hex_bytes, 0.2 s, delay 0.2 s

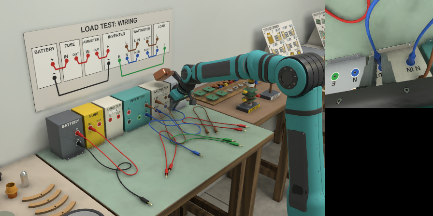R 50 691 1524, -37 86 36, -69 0 -72, 11. Camera 742, 0 42 91, 100 0 0

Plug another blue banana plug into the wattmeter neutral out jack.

7D1806817800800800FFF
